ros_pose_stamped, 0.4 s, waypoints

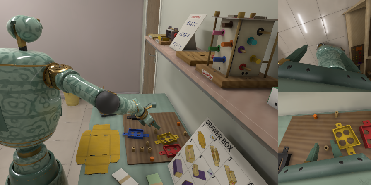R 347 -645 863, 50 -50 -71, -70 -71 -1, 38. L 371 178 725, 0 0 -100, 0 -100 0, 110. Base. Camera -586 -897 1482, 85 34 -40, 38 -92 4
right_pose: {position: {x: 0.3470, y: -0.6454, z: 0.8628}, orientation: {x: 0.854, y: -0.353, z: 0.355, w: 0.144}}
right_gripper: {position: 0.0384}
left_pose: {position: {x: 0.3712, y: 0.1785, z: 0.7253}, orientation: {x: -1.000, y: 0.000, z: 0.000, w: 0.000}}
left_gripper: {position: 0.1100}
base: {forward: 0.0000, left: 0.0000, turn_left: 0.000}

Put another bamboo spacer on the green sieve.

right_pose: {position: {x: 0.3471, y: -0.6448, z: 0.8452}, orientation: {x: 0.851, y: -0.355, z: 0.357, w: 0.147}}
right_gripper: {position: 0.0274}
left_pose: {position: {x: 0.3713, y: 0.1786, z: 0.7252}, orientation: {x: -1.000, y: 0.000, z: 0.000, w: 0.000}}
base: {forward: 0.0000, left: -0.0002, turn_left: 0.000}
